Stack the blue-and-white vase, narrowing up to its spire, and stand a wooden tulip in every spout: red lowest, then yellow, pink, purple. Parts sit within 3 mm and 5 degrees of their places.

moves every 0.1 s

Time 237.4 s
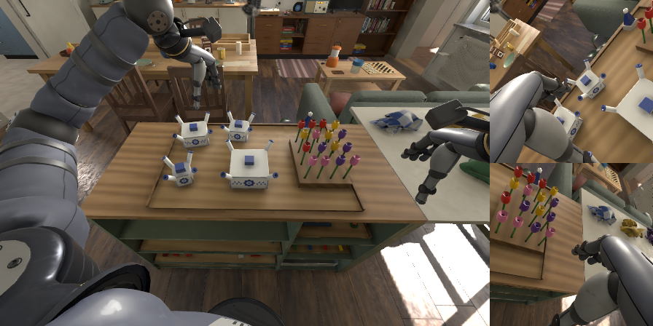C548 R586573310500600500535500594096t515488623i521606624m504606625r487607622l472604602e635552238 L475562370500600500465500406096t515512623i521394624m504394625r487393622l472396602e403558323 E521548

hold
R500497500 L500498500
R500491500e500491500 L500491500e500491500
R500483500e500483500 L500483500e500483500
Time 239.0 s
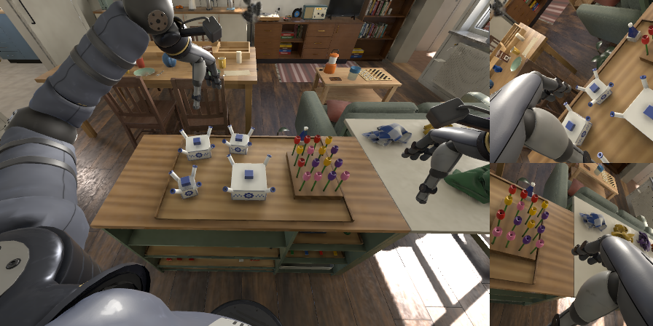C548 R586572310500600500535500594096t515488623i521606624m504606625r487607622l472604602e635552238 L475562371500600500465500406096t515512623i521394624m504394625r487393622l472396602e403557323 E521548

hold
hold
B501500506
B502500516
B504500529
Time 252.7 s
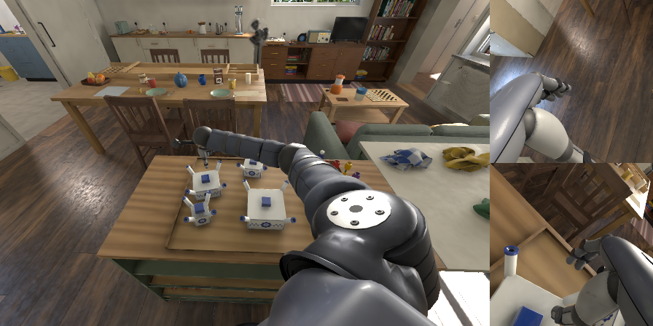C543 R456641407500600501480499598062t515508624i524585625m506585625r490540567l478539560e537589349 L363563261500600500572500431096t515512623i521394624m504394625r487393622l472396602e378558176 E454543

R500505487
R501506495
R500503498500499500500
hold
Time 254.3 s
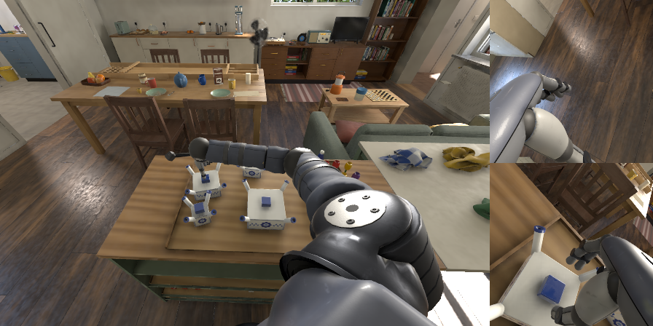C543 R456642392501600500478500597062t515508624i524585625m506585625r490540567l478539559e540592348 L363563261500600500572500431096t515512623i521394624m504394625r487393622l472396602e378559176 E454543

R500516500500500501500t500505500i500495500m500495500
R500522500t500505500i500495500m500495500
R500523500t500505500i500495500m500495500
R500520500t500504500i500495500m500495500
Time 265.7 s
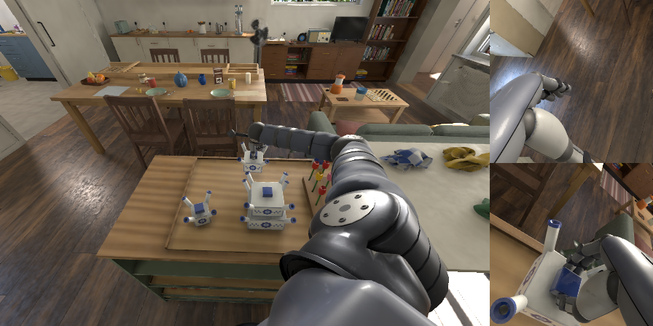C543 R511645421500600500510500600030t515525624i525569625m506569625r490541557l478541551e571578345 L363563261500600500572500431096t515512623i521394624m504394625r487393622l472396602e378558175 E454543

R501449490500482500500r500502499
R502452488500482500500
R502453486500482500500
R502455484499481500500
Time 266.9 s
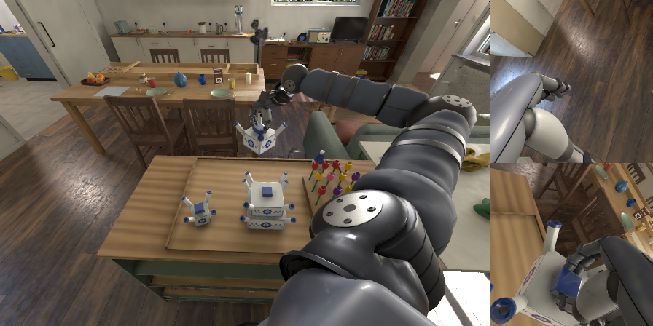C543 R514593398501600501433500574030t515525624i525569625m506569625r490543556l478541551e596547331 L363563261500600500572500431096t515512623i521394624m504394625r487393622l472396602e378558176 E454543

R506482463499481500500
R507489461499481500500
R507496459499482500500
R507506459499482500500
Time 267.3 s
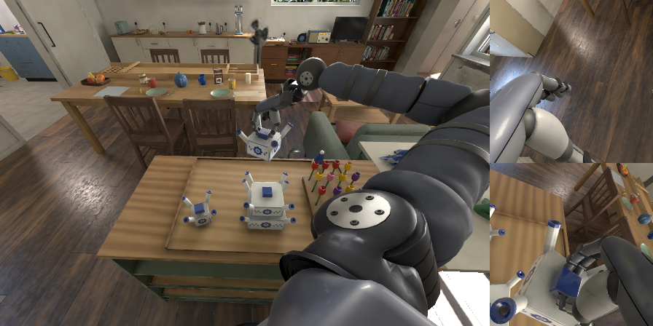C543 R517587379501600501413500550030t515525624i525569625m506569625r490543556l478541551e603540321 L363563261500600500572500431096t515512623i521394624m504394625r487393622l472396602e378559176 E454543

R507514460499482500500
R506524464499481500500
R506532468499481500500
R505539476499482500500
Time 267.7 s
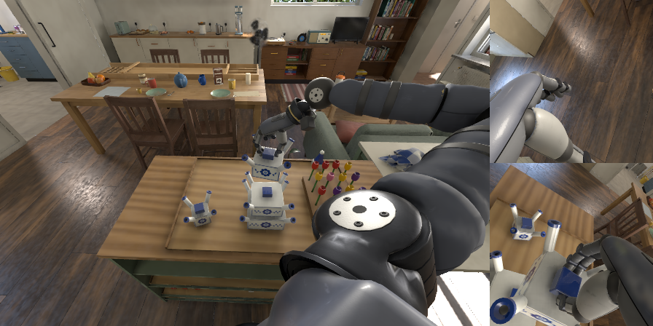C543 R520597364500600501403500524030t515525624i525569625m506569625r490543556l478541551e607537314 L363563261500600500572500431096t515512623i521394624m504394625r487393622l472396602e378559176 E454543

R503542483500483500500
R502536490500487500500
R501526495500491500500
R500513498500495500500
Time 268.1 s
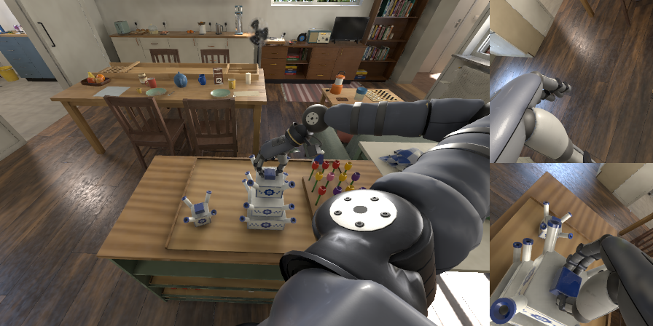C543 R521612359500600501400500505030t515525624i525569625m506569625r490543556l478541551e606540316 L363563261500600500572500431096t515512623i521394624m504394625r487393622l472396602e378559175 E454543

hold
hold
hold
hold
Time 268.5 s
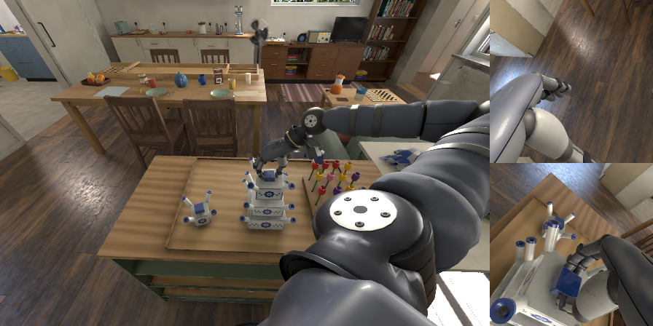C543 R521613359500600501400500503030t515524624i525569625m506569625r490543556l478541551e606540317 L363563261500600500572500431096t515512623i521394624m504394625r487393622l472396602e378559176 E454543

hold
R501500501
R502501502501501501500
R501502502
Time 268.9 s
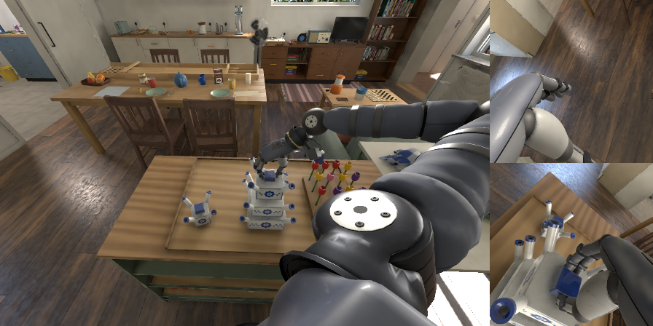C543 R521614359499600501400499504030t515524624i525569625m506569625r490543556l478541551e606540317 L363563261500600500572500431096t515512623i521394624m504394625r487393622l472396602e378559176 E454543

R500504500
R500507499
R500509500
R500509500
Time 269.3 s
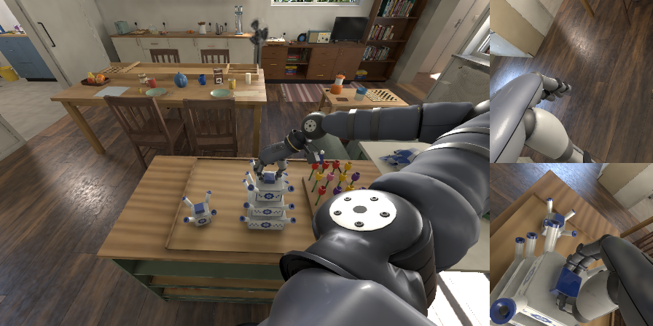C543 R521618359499600502400499504030t515524624i525569625m506569625r490543556l478541551e606541317 L363563261500600500572500431096t515512623i521394624m504394625r487393622l472396602e378559176 E454543

R500509499
R500506499
R500504499
hold
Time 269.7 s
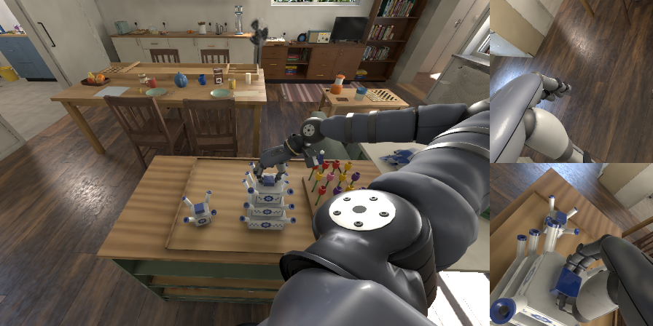C543 R521621359499600501400499504030t515524624i525569625m506569625r490543556l478541551e605541319 L363563261500600500572500431096t515512623i521394624m504394625r487393622l472396602e378559176 E454543

hold
Rt504529490i497485495m499485494
R500499500t501510498i499495499m500495499
Rt500499500i500501500m500501500
Rt500498500i501502500m500502500
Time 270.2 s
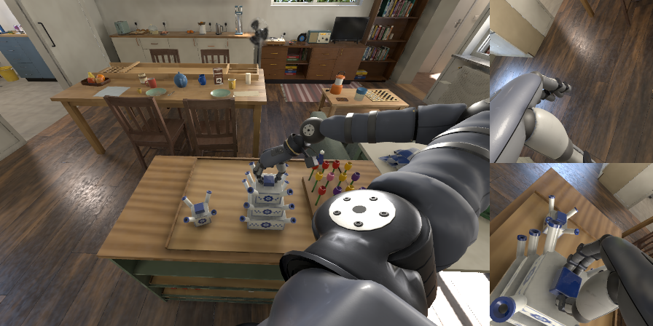C543 R521621359499600502400499504032t515523624i524570625m506570626r490543556l478541551e605541319 L363563261500600500572500431096t515512623i521394624m504394625r487393622l472396602e378559176 E454543

Rt500497500i501503500m500503500
Rt500497500i500504500m500504500
Rt500488500i500511500m500511500r500498504l500500503
Rt500487500i499513500m500513500l500499503
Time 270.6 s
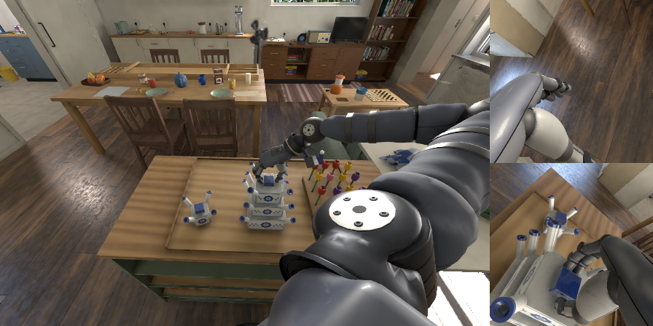C543 R521620360499600502400499504043t515518625i525576625m506576626r490543556l478541552e605541319 L363563261500600500572500431096t515512623i521394624m504394625r487393622l472396602e378559176 E454543

R500499500i499510500m500510500r500498507l501498506
R501491500i499504500r500500504
R500482499t500499500m500501500r500500504l500500503
R494479498500499500500l500500502
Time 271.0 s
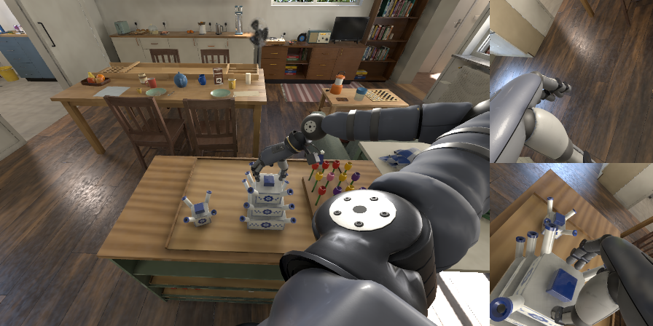C543 R521617359499600502400499504063t515508624i524585625m506585626r490541563l479539557e606541317 L363563261500600500572500431096t515512623i521394624m504394625r487393622l472396602e378559176 E454543

R486481497500497500500r500500502l500500502
R471485495499495500500
R458490493499493499500r500499501
R450498492499492499500r500499501
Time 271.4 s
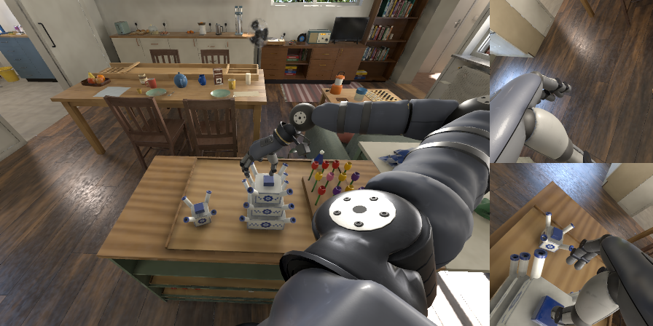C543 R510610357500600501400500497062t515508624i524585625m506585626r490541565l478539559e602544324 L363563261500600500572500431096t515512623i521394624m504394625r487393622l472396602e378559176 E454543

R447505493500492500500
R447512494500492500500
R449517494500492500500
R451523496500492500500
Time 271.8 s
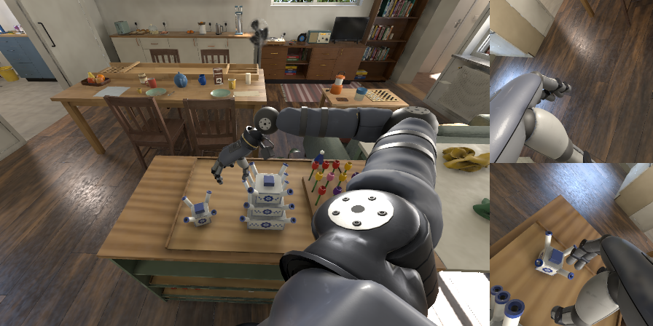C543 R490614354500600500401500486062t515508625i524585625m506585626r490540566l478539559e587558340 L363563261500600500572500431096t515512623i521394624m504394625r487393622l472396602e378559176 E454543

R453528497500492500500
R456532498500493500500
R459534499500494501500e459526515
R462536499500494501500
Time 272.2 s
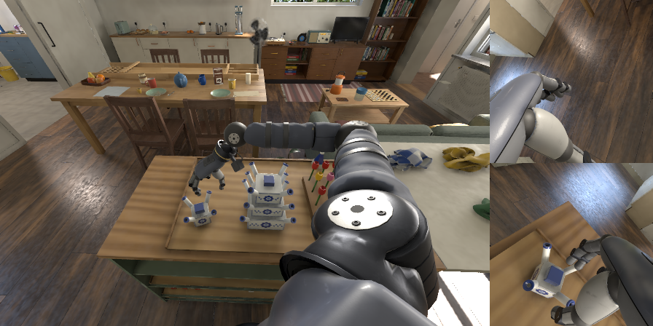C543 R468628353501600499403500474062t515508625i524585625m506585626r490540566l478539559e568571349 L363563261500600500572500431096t515512623i521394624m504394625r487393622l472396602e378559176 E454543

R466537500501495500500
R475533500501497500500
R484525501500498500500
R493513501
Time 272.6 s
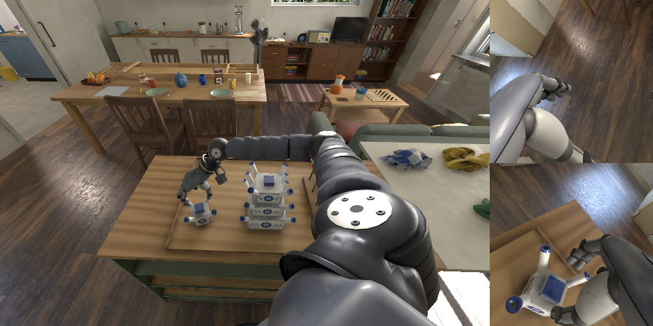C543 R457642353501600499405501469062t515508625i524585625m506585626r490540566l478539559e555580351 L363563261500600500572500431096t515512623i521394624m504394625r487393622l472396602e378559176 E454543

hold
R501500499501500501500
hold
hold
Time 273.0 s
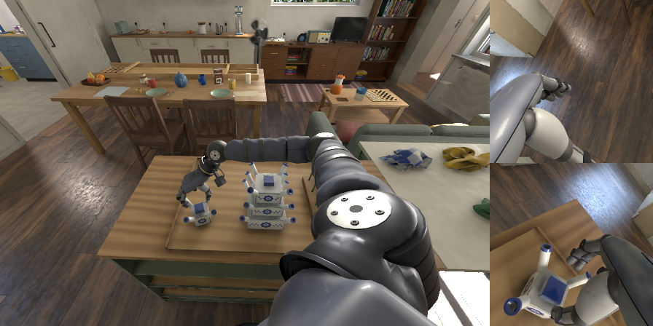C543 R456643353500600500405500468062t515508625i524585625m506585626r490540566l478539559e555581351 L363563261500600500572500431096t515512623i521394624m504394625r487393622l472396602e378559176 E454543

R500507502t500503500i500497500m500496500
R500515502t500505500i500495500m500495500
R500521501i500495500m500495500
R500522501t500504500i500495500m500495500
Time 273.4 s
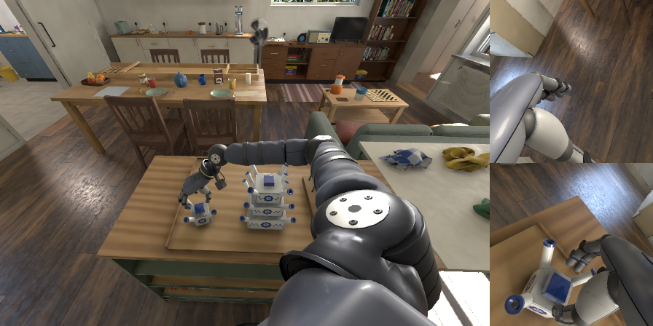C543 R456648354500600500405500468054t515512625i524581625m506581626r490540566l478539559e554583350 L363563261500600500572500431096t515512623i521394624m504394625r487393622l472396602e378559176 E454543

R500520500t500504500i500495500m500495500
R500514500t500504500i500495500m500495500
R500508499t500504500i500495500m500494500
Rt500504500i500495500m500494500
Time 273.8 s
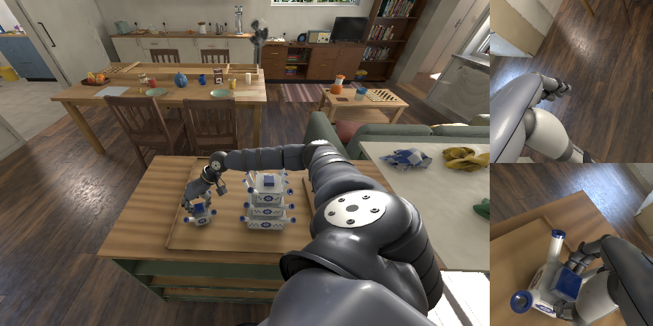C543 R456655354500600500405500468044t515516625i524575625m506575626r490540566l478539559e553586349 L363563261500600500572500431096t515512623i521394624m504394625r487393622l472396602e378559176 E454543

Rt500504500i500495500m500494500
Rt500504500i500495500m500494500
Rt500505500i500495500m500499500
Rt499505500i500495500
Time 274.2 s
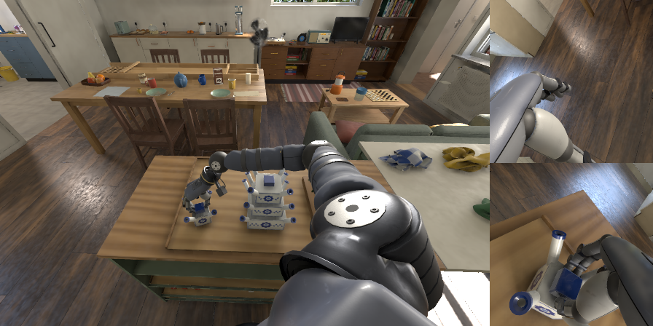C543 R456655354500600500405500468034t516520625i524569626m506569626r490540566l478539559e553586349 L363563261500600500572500431096t515512623i521394624m504394625r487393622l472396602e378559176 E454543

Rt500501500i500499500m500498499
Rt501515496i499493498m500490497r500500499l501500499
Rt503530490i498485495m499484494r500500497l501500497
Rt504539484i498480493m499480492
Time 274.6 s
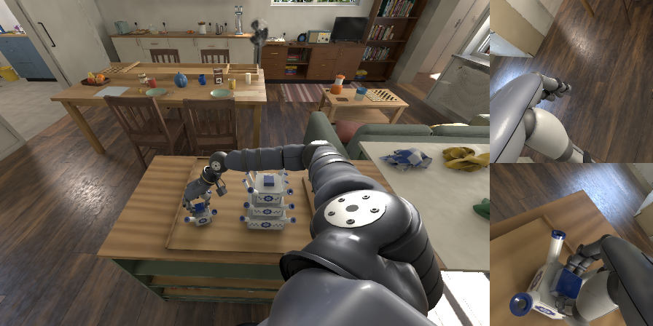C543 R456655354500600500405500468031t515522624i524568625m506568625r490540565l479539558e553586349 L363563261500600500572500431096t515512623i521394624m504394625r487393622l472396602e378559176 E454543

R500498500t504538485r500500497
R500490500t504538485i498480493m499480492r500500497l500500498
R500480500500501500500l500500498
R502468501500503500500r500500497l500501498e508483505
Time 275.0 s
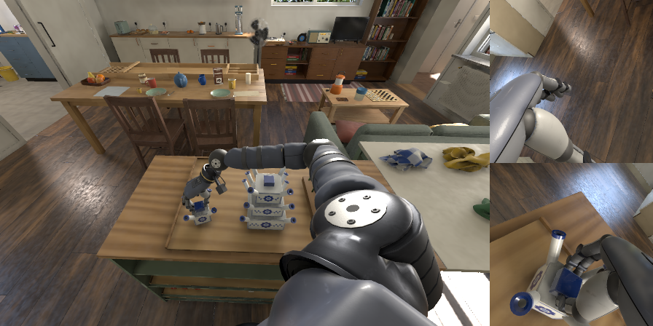C543 R456651354500600500405500469030t515523624i524568625m506568625r491540561l479540555e554584349 L363563261500600500572500431096t515512623i521394624m504394625r487393622l472396602e378559176 E454543

R506459502500505500500
R510453505500506500500r499501497l500501498
R513452506500507500500
R517452506499507500500
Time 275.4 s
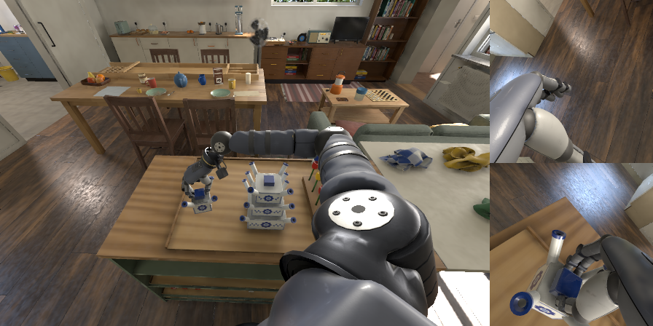C543 R460632356500600500403500477030t516523624i524568625m506568625r490541558l478541553e560575351 L363563261500600500572500431096t515512623i521394624m504394625r487393622l472396602e378558176 E454543

R520452506499507500500r500501499l500501498
R523454507500507500500
R526456507500507500500
R529458506500506500500r500501499
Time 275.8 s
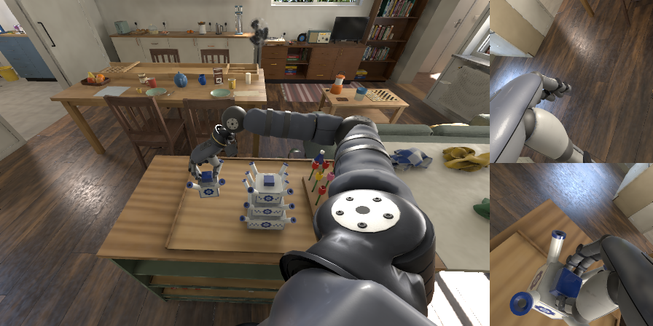C543 R470612359500600500401500488030t516523624i524568625m506568625r490541557l478542551e571566348 L363563261500600500572500431096t515512623i521394624m504394625r487393622l472396602e378558176 E454543

R532460506500505500500
R536464505500505499500
R540468504499505499500
R543474503499504500500
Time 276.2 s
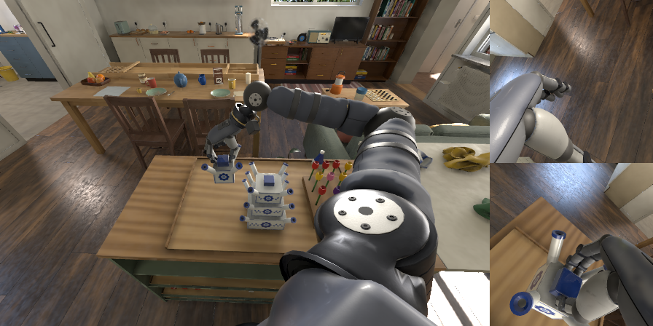C543 R485597361500600500400500496030t516523624i524568625m506568625r490542556l478542551e584557342 L363563261500600500572500431096t515512623i521394624m504394625r487393622l472396602e378558176 E454543

R546479502500503500500
R549487500500503500500
R550495498500503500500e534479462
R548504496e529482462
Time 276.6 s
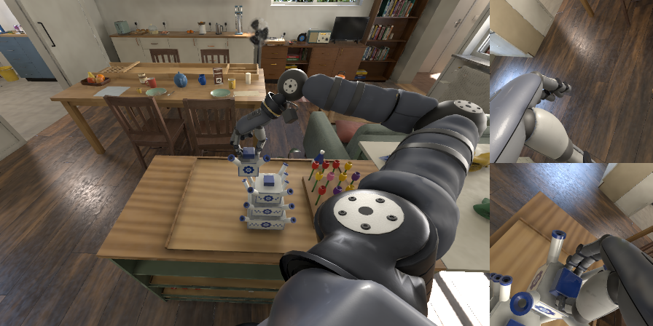C543 R506591361500600500400500500030t516523624i524568625m506568625r490542556l478542551e600547327 L363563261500600500572500431096t515512623i521394624m504394625r487393622l472396602e378558176 E454543

R544510495500502499500e524485464
R533513495
R521513496499501500500
R510508498
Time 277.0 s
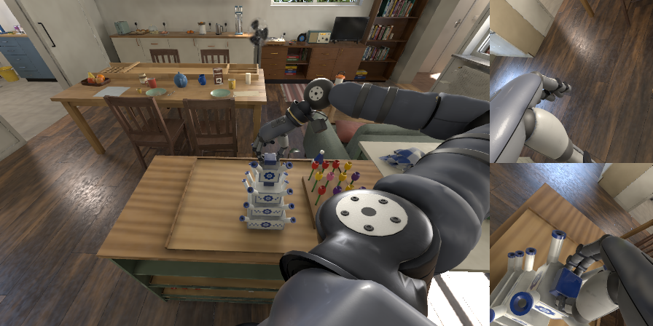C543 R519596360500600500400500502030t516523624i524568625m506568625r490542556l478542551e607543315 L363563261500600500572500431096t515512623i521394624m504394625r487393622l472396602e378558176 E454543

hold
hold
hold
R499502499501500499500
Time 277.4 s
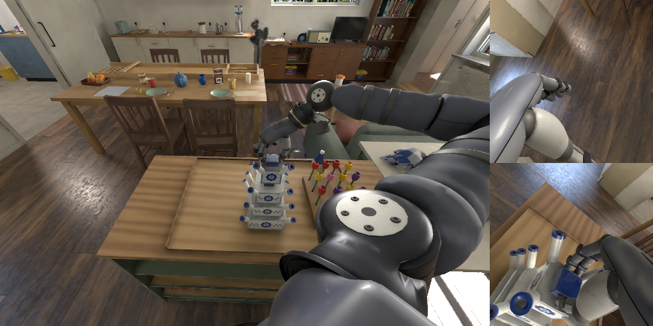C543 R521597359500600499400500503030t516523624i524568625m506568625r490542556l478542551e608542314 L363563261500600500572500431096t515512623i521394624m504394625r487393622l472396602e378558176 E454543

R498504499502500499500
R498505499
R499506500
R500508500
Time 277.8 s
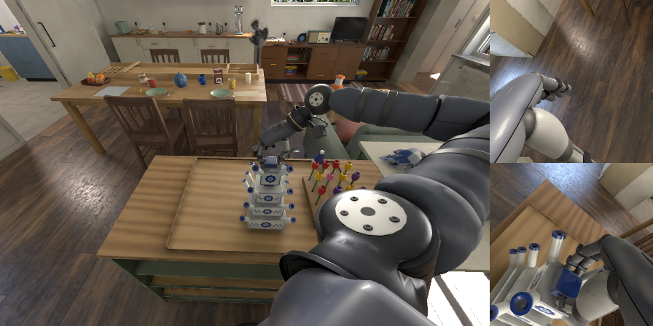C543 R520599359501600501400501503030t516523624i524568625m506568625r490542556l478542551e608542315 L363563261500600500572500431096t515512623i521394624m504394625r487393622l472396602e378558176 E454543

R501510499
R500510499
R500509500
R500507500
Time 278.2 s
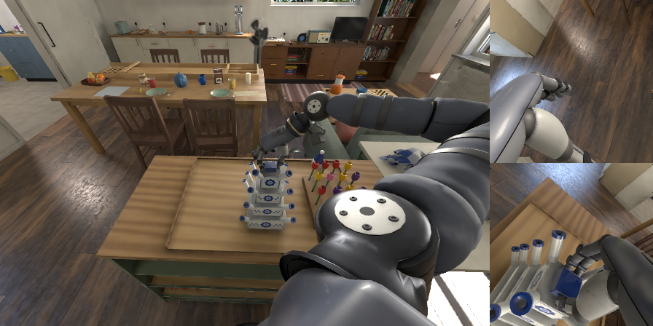C543 R520603359501600501400501503030t516523624i524568625m506568625r490542556l478542551e607542315 L363563261500600500572500431096t515512623i521394624m504394625r487393622l472396602e378558176 E454543

R500504500
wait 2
Rt503530490i497484495m500485494r500501500
Rt501511498i499495499m500495498
Rt500499500i500501500m500501500r500499500
